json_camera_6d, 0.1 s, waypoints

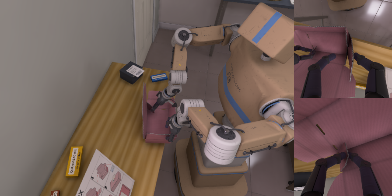R 38 59 1282, -45 51 73, -43 59 -68, 0, tips 0 0 141, 0 12 147. L 102 167 1082, -24 42 87, -2 90 -44, 43, tips 0 34 145, 0 -26 147. Base. Camera 1067, 1 -64 -77
{"right": {"position": [0.038, 0.059, 1.282], "rotation": [0.781, 0.623, 0.047, -0.430, 0.589, -0.684], "gripper": 0.000, "thumb": [0.000, 0.000, 0.141], "index": [0.000, 0.012, 0.147]}, "left": {"position": [0.102, 0.167, 1.082], "rotation": [0.970, 0.122, 0.208, -0.020, 0.899, -0.438], "gripper": 0.043, "thumb": [0.000, 0.034, 0.145], "index": [0.000, -0.026, 0.147]}, "base": [0.000, 0.000, 0.000]}

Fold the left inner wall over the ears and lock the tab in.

{"right": {"position": [0.040, 0.063, 1.285], "rotation": [0.785, 0.619, 0.034, -0.434, 0.587, -0.683], "gripper": 0.001, "thumb": [0.000, 0.021, 0.127], "index": [0.000, -0.034, 0.113]}, "left": {"position": [0.102, 0.167, 1.082], "rotation": [0.970, 0.124, 0.209, -0.022, 0.901, -0.432], "gripper": 0.079, "thumb": [0.000, 0.057, 0.143], "index": [0.000, -0.038, 0.146]}, "base": [0.000, 0.000, 0.000]}
